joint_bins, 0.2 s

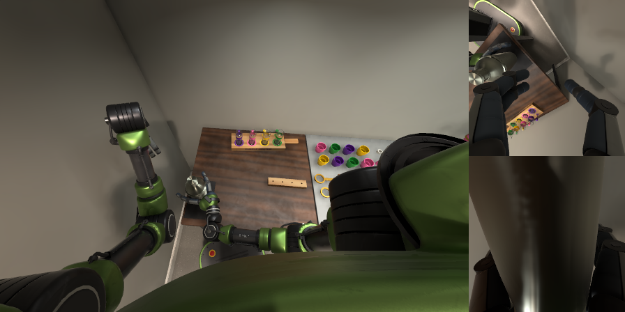R joints -66 -10 80 -96 -75 20, 426 97 113, 85 53 0, -53 85 -1, 126, tips 0 -75 146, 12 74 146, -12 74 147. L joints -8 19 124 -22 -106 -160, 536 200 322, 0 0 -100, 90 43 0, 56, tips 0 37 146, 12 -35 146, -12 -35 146. Torso joints 716. Base. Head -15 60. Camera 97 -17 885, 48 -13 -87, -27 -96 0

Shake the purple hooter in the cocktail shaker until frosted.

128 128 128 128 128 128 255 128 128 128 128 124 128 128 125 128 128 128 128 128 128 128 113 128 128 128 128 128 128 128 128 128 128 128 128 128 128 128
